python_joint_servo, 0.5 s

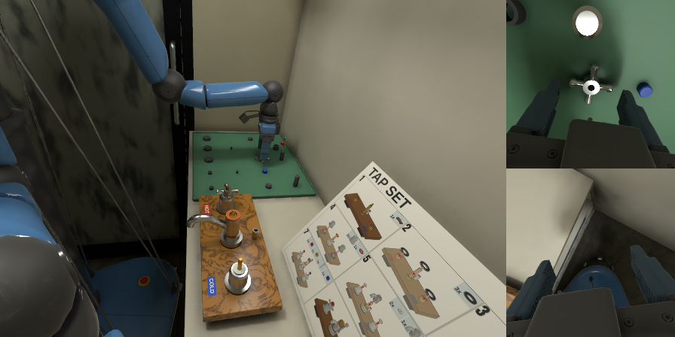R joints 43 -5 121 0 -102 0, 344 -463 132, 18 -16 -97, -68 -73 0, 94. L joints 11 19 77 0 -96 -9, 543 306 48, 0 0 -100, 4 -100 0, 72. Torso joints 792. Base. Camera 433 -507 511, 8 83 -56, 99 -2 11
right.servo_j([0.757, -0.087, 2.117, 0.007, -1.780, -0.008])
right.gripper.move(0.094)
left.servo_j([0.194, 0.328, 1.351, 0.003, -1.680, -0.149])
left.gripper.move(0.072)
torso.move(0.792)
base.move(0.000, 0.000, 0.000)

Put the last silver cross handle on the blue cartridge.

left.servo_j([0.192, 0.329, 1.302, 0.002, -1.631, -0.166])
